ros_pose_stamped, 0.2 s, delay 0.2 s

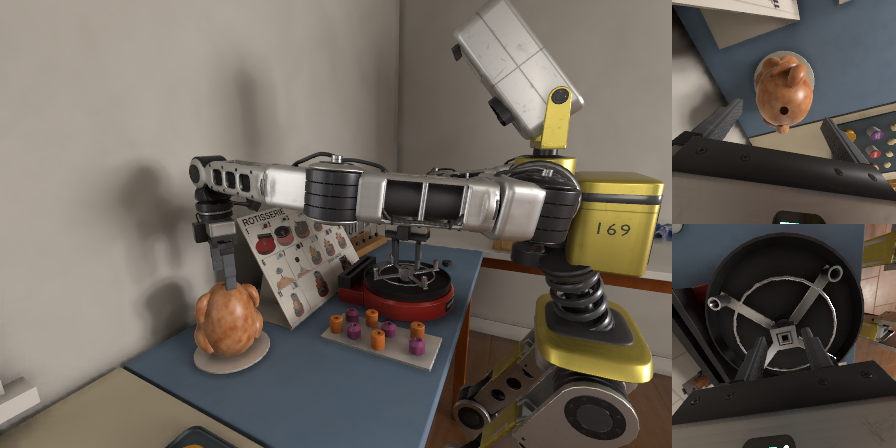R 329 -35 112, 1 0 -100, -100 -4 -1, 49. L 586 363 182, 0 0 -100, -88 47 0, 110. Base. Camera 63 768 435, 51 -83 -24, -86 -51 -3
right_pose: {position: {x: 0.3291, y: -0.0347, z: 0.1120}, orientation: {x: -0.720, y: 0.693, z: -0.002, w: 0.001}}
right_gripper: {position: 0.0485}
left_pose: {position: {x: 0.5863, y: 0.3634, z: 0.1824}, orientation: {x: 0.516, y: -0.857, z: 0.001, w: 0.002}}
left_gripper: {position: 0.1100}
base: {forward: 0.0000, left: 0.0000, turn_left: 0.000}

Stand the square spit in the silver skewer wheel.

right_pose: {position: {x: 0.3900, y: -0.0781, z: 0.1564}, orientation: {x: -0.811, y: 0.583, z: -0.046, w: -0.008}}
left_pose: {position: {x: 0.5863, y: 0.3634, z: 0.1825}, orientation: {x: 0.516, y: -0.857, z: 0.001, w: 0.002}}
base: {forward: 0.0001, left: 0.0000, turn_left: 0.000}
